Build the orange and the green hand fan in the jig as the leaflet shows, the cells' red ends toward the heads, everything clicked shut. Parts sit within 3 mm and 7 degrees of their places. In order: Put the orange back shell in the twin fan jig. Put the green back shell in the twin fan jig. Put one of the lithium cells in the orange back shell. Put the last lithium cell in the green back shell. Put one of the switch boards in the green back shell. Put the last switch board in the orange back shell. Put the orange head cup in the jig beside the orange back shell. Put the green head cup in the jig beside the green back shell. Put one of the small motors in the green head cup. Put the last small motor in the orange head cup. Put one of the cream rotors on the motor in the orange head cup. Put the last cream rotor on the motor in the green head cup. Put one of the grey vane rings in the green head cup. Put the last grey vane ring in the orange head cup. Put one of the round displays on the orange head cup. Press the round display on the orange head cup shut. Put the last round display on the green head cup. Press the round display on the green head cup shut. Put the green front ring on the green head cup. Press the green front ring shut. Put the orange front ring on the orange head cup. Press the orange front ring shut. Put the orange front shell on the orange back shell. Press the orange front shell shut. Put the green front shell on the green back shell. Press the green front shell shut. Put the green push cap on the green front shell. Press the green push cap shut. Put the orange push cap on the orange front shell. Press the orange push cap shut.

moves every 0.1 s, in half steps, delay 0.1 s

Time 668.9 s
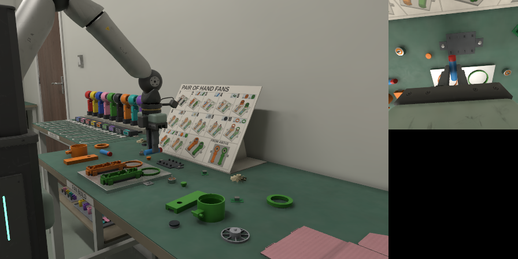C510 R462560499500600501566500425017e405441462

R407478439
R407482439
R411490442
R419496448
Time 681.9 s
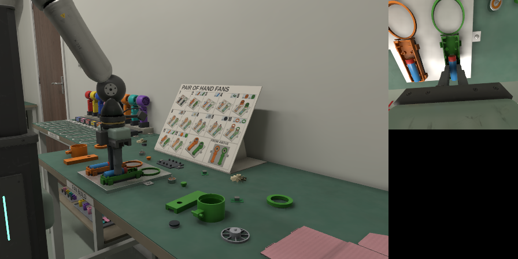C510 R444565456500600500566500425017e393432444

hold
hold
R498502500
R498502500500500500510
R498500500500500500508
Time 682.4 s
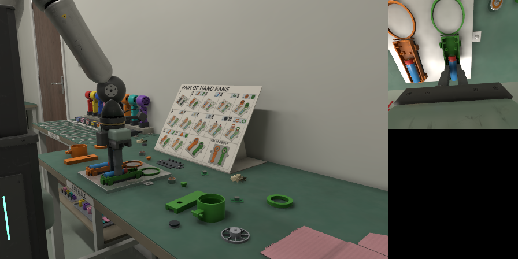C510 R444566456500600500566500425017e394433443

R500500500
hold
R500498500
R500488500
R500480500
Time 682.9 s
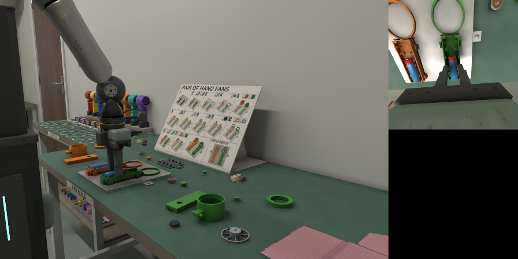C510 R444566456500600500566500425025e394433443

R500482500
R500488498
hold
hold
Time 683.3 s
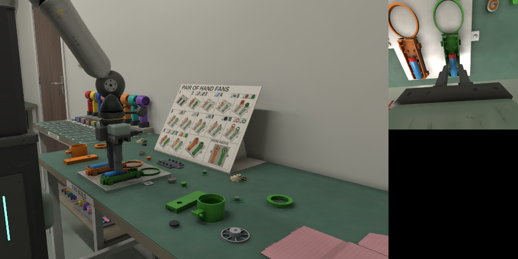C510 R444562456500600500566500425025e391431440

R502500502500500500476
hold
R500500500
hold
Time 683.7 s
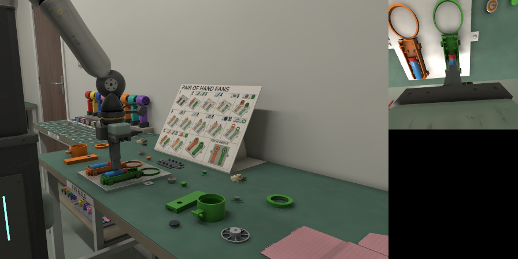C510 R444562456500600500566500425000e391431440

hold
R500506500
R500510500
R500512500
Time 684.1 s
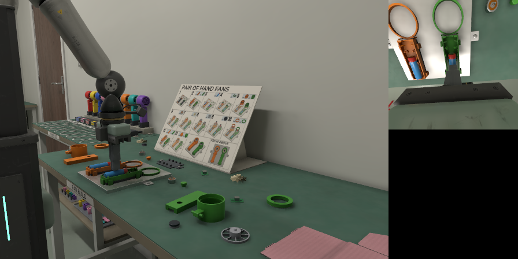C510 R444563456500600500566500425000e391432441

R500512500
R500514500
R498518500
hold
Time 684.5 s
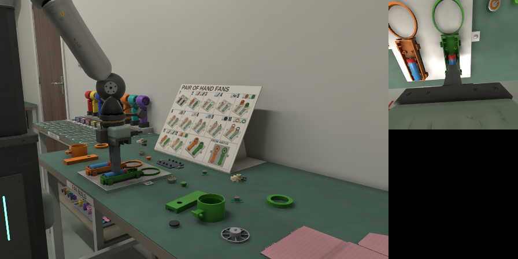C510 R444564456500600500566500425000e393432442

hold
hold
R500506500
R500498500
R500484498
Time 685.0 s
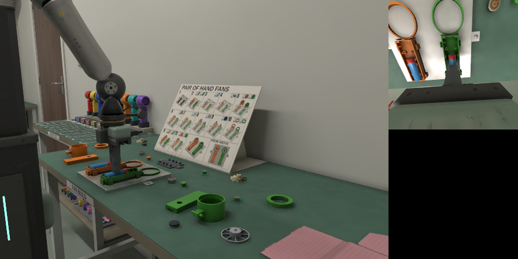C510 R444564456500600500566500425000e393432442

R508472496
R533466488500494500500
R563468479500484500524
R589478468500474500500
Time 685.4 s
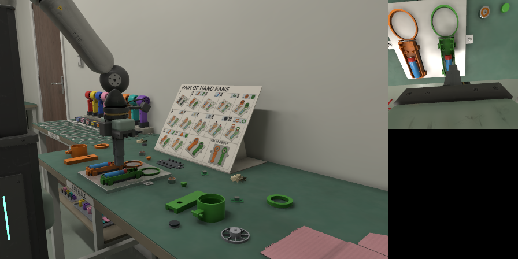C510 R449558454500600500568500427000e390431439

R606490461500468500500
R616498458500466500500
R616502456500466500500
R616504458500464500500
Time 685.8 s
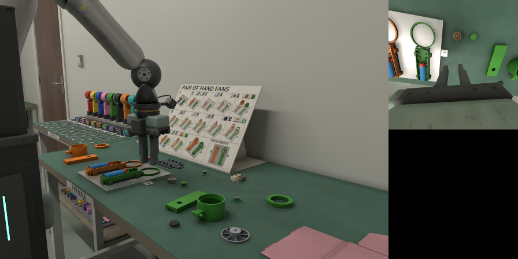C510 R472556446500600500584500445024e403435443

R616506458500464498500
R616508458500464498500
R616510458500464500500
R616514458500466500500
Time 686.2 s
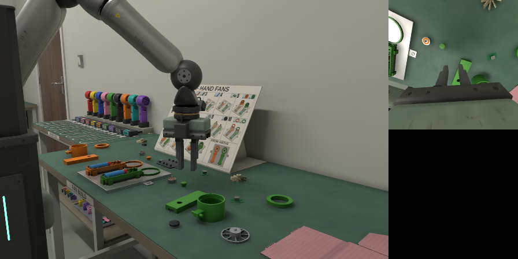C510 R498557436499600500595501470024e423444444

R612518458500466498500
R594524465500470498500
R575528474500476498500
R549526484500484498500
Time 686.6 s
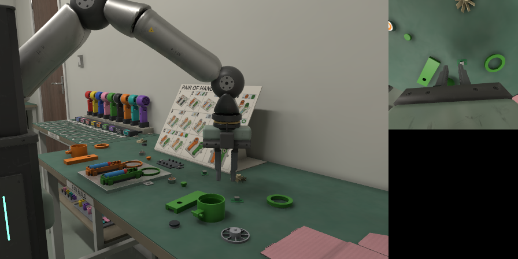C510 R520562427499600500600501494024e441458439

R524524493
R508514498
hold
R500500500
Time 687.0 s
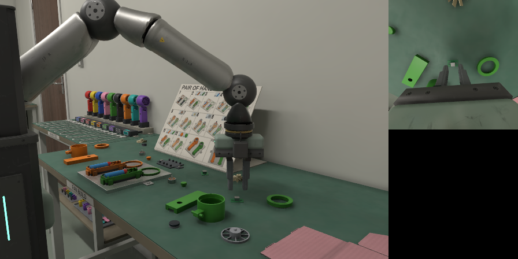C510 R525566426500600500600500499024e447464437

hold
R500502502
R498506500500504500500
R498512500500506500500
R498518500500506500500
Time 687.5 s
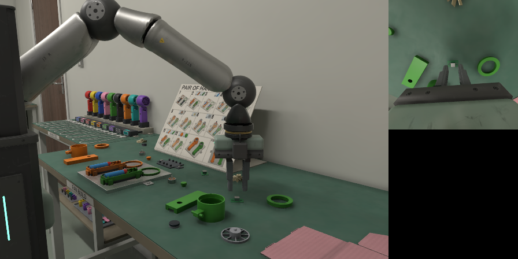C510 R525567426500600500600500497024e447464437

R498520500
R500518500
R500514500
R500510500
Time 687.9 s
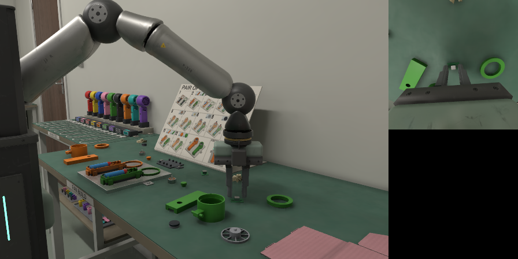C510 R525571426500600500600500495024e448466437

R500506500
R500504500
hold
R500500500500500500476
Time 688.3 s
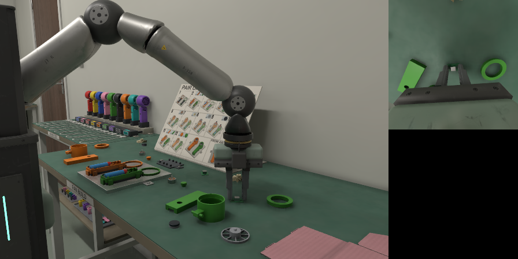C510 R525572426500600500600500495024e448467437

hold
hold
hold
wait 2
R500486500
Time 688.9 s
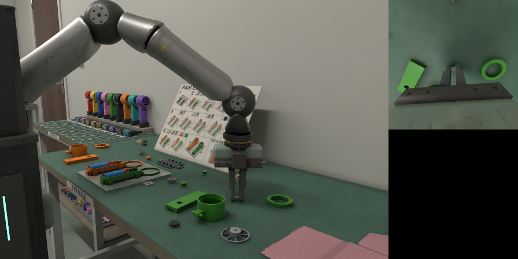C510 R525572426500600500600500495011e448467437

R496470502
R475456511500506500500
R449452525500512500500
R422456542500522500500
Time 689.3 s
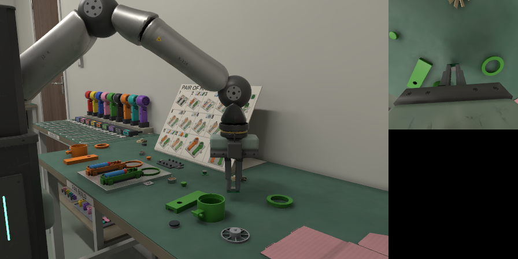C510 R521565427500600500600500492011e445463438

R402466553500532502500
R391472557500536500500
R389478558500538500500
R387480558500538502500
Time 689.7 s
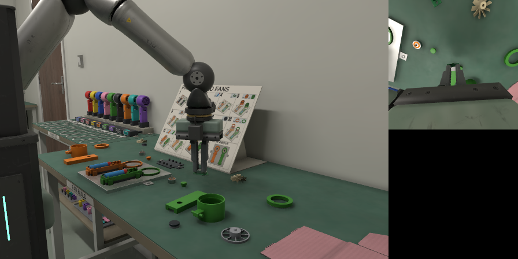C510 R500557439501600500595499468011e428448444

R389482558500538502500
R387484558500538502500
R389488560500538502500
R391496557500536502500
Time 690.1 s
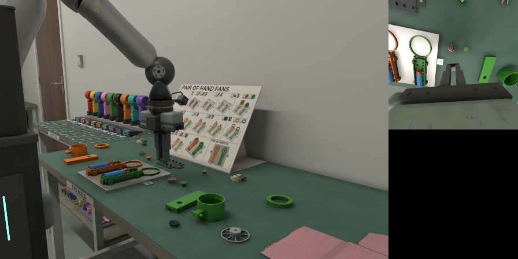C510 R475554452501600500582500442011e408438447

R396504553500534502500
R418518542500526502500
R445528529500516500500
R473530515500508500500
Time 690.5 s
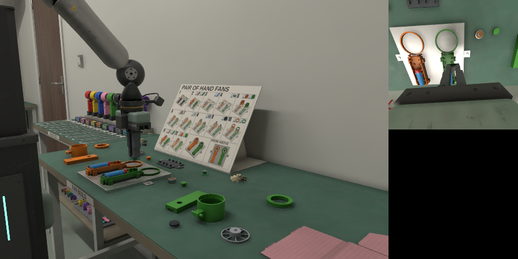C510 R455556463500600500567500426011e394433445

R490524504
R500516500
R500508500
hold
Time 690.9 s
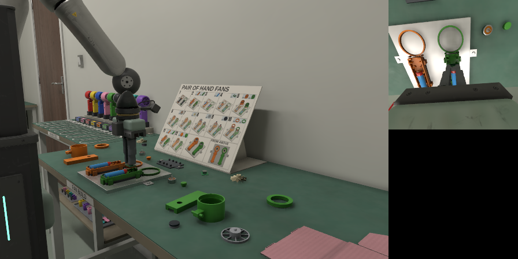C510 R453561464500600500565500424011e395434448

hold
hold
R502506500
R502512502
R502512502e512504501
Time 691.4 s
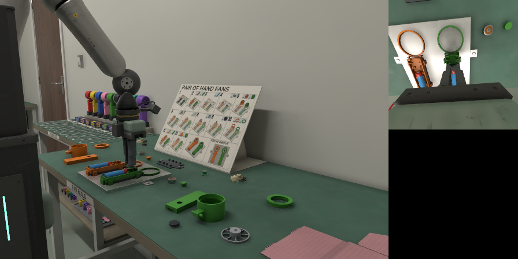C510 R453562464500600500565500424011e396434448

R500512500
R500510498
R500508500
R500508500
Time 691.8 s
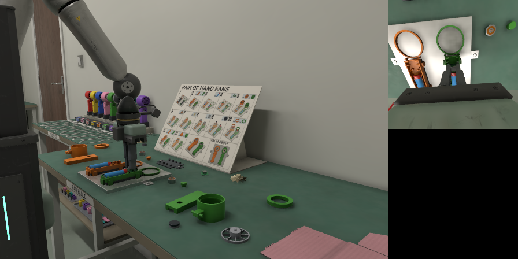C510 R453564464500600500565500424011e398435449

R500508500
R500506500
hold
hold
R500502500500500500510
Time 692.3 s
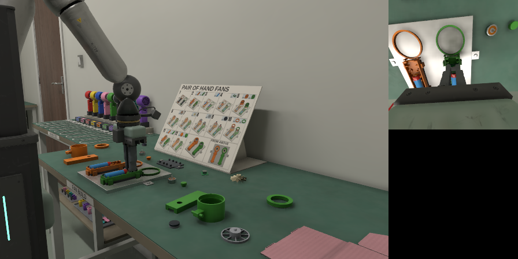C510 R453565464500600500565500424011e399435450

R500502500500500500508
hold
hold
R500494500
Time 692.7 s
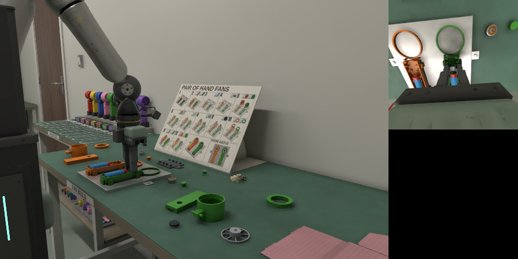C510 R453565464500600500566500424021e399435450

R500482500
R516472505500504500500
R545470512500512500500
R573478518500522500505
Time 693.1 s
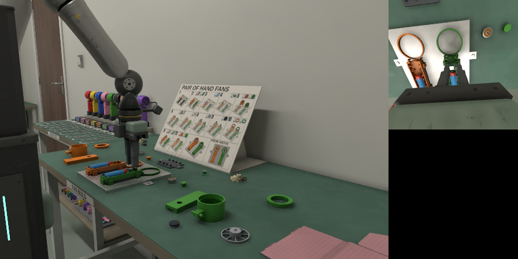C510 R456561465500600500564500423019e398434448

R595490525500530500500
R610500529500536500500
R614504530500536500500
R614508530500536500500
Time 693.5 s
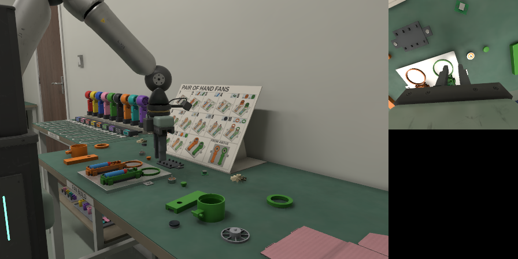C510 R477559470500600500544500410024e408440456

R614512528500538498500
R601514525500536498500
R583518522500532498500
R561522517502524498500
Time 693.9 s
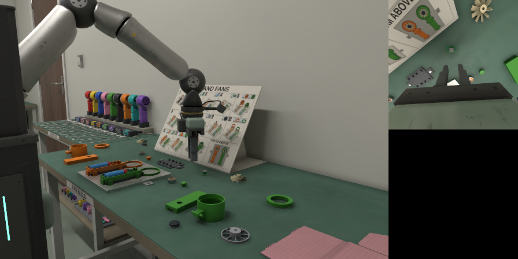C510 R500562476499600499517500402024e423453466

R535522510502512498500
R514516503
R504508502500500500500
hold
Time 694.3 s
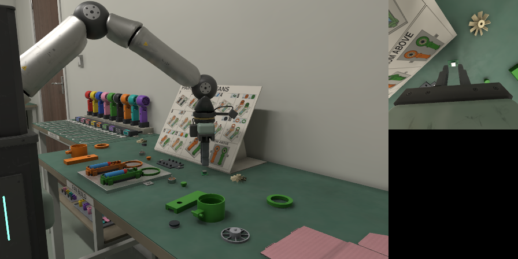C510 R507566478500600500509500400024e430460470

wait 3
R500506498500498500500
R500514498500496500500
R500518500
R500518500
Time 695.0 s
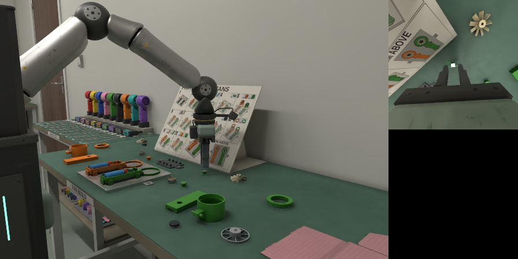C510 R507567478500600500511500401024e431461470

R500516498
R500514500
R500510500
R500506500
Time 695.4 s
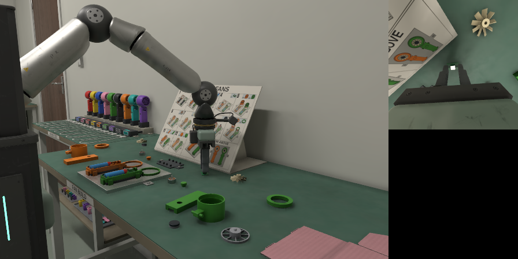C510 R507571478500600500511500401024e432462470

R500504500
hold
hold
R500500500500500500476
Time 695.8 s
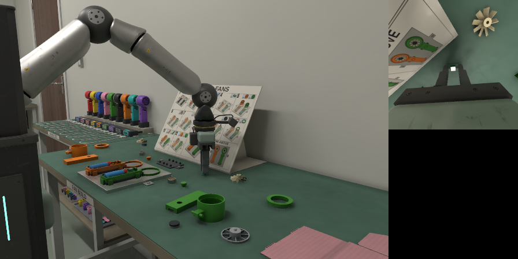C510 R507572478500600500511500401024e432463470

hold
hold
hold
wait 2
R500488500
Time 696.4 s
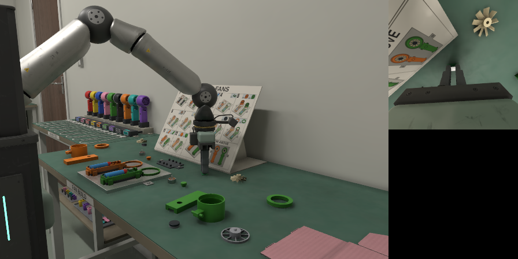C510 R507572478500600500511500401011e432463470

R496474500
R478462501500496500500
R454456502500492500500
R424458506500484500500
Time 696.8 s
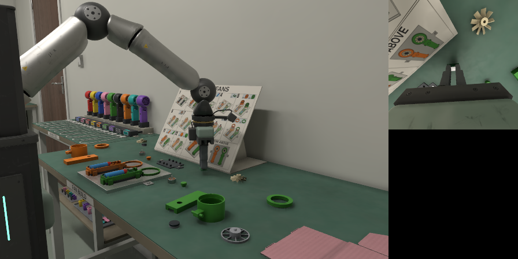C510 R505567478500600500512500401011e429459470

R402468507500476500500
R390474509500472500500
R386476510500470502500
R386478510498470502500
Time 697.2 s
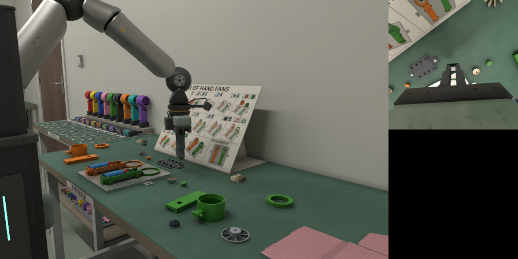C510 R485559479501600500528500404011e414446465

R386482508498472502500
R386484508500472500500
R386486510500472500500
R390494509500472502500
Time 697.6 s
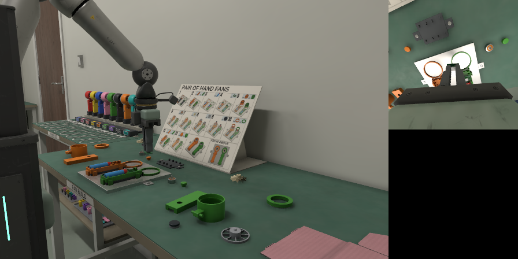C510 R460555482501600500549500413011e397436456

R400504507500474502500
R424516506500482502500
R450526504500490500500
R478528503
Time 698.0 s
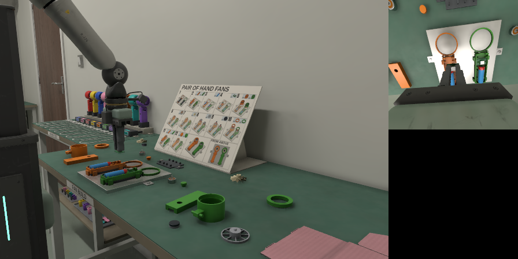C510 R439556483500600500564500423011e387432448

R492520500
R500512500
R500506500
hold
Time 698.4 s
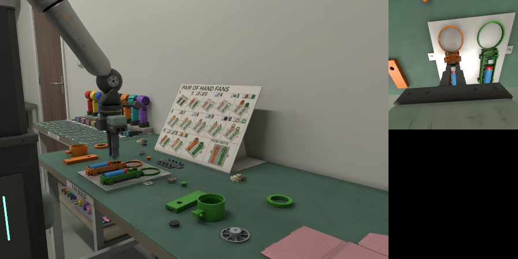C510 R436560484500600500565500424011e388433450

R500502500
hold
hold
hold
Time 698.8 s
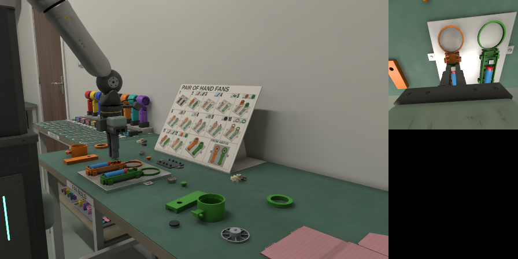C510 R436561484500600500565500424011e388433450

R502506500
R502510500
R500512500
R500512500
R500510500
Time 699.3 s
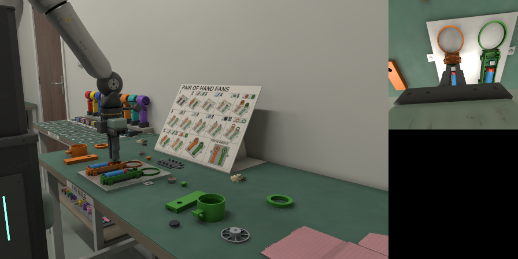C510 R436563484500600500565500424011e389433452

R500508500
R500508500
R500508500
R500506500
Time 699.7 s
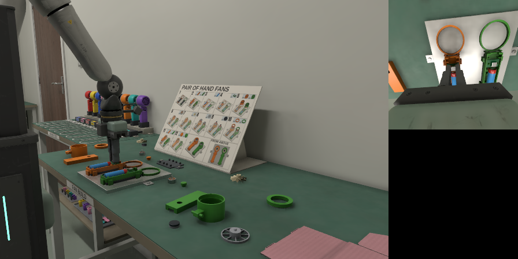C510 R436565484500600500565500424011e390434454

hold
hold
R500500500500500500510
R500502500500500500508
hold
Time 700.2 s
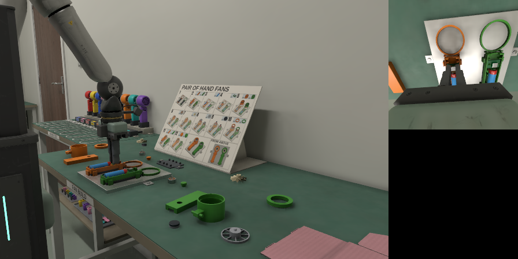C510 R436565484500600500565500424016e390434454

hold
R500494500
R498482502
R489470513
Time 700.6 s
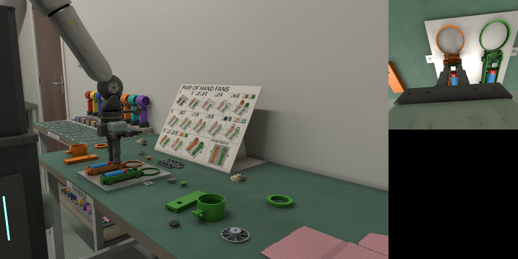C510 R436564484500600500565500424019e390434454

R472464531
R451466555498502500540
R432474573500502500540
R422484582500502502540
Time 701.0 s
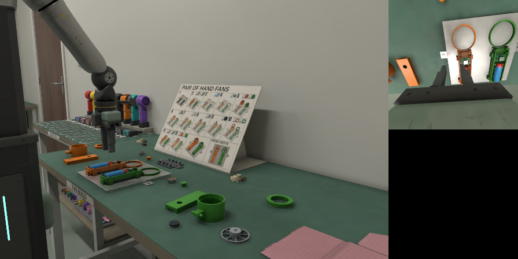C510 R428557493500600500565499424049e385432450

R418488586500502502517
R416492588500502500500
R416494588500504500500e488508533
R418498586
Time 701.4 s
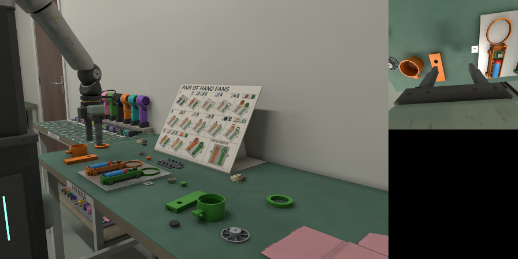C510 R410555512500600499563499423076e380433454

R420502586
R426508578502502500500
R439514565
R456520546502502502500
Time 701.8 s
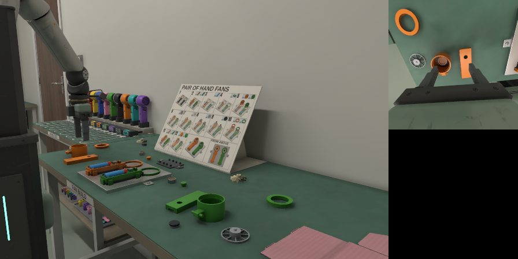C510 R393556530501600500562499421076e376436464

R475524525
R491518510
R498508502500500500500
hold
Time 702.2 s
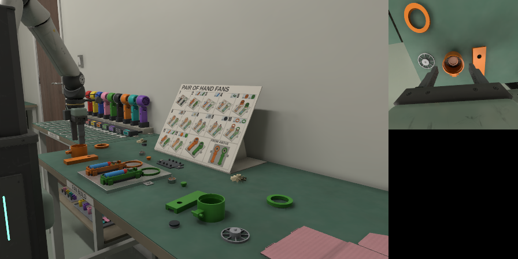C510 R388560535500600500561500421076e374439470

hold
R502508500
R500518500500502500500
R500524500
R500524500
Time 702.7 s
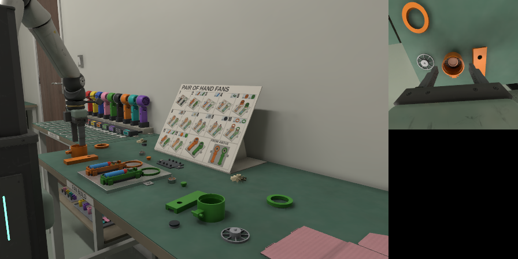C510 R388562535500600500561500421076e374440472

R502522500
R500520500
R500514500
R500508500
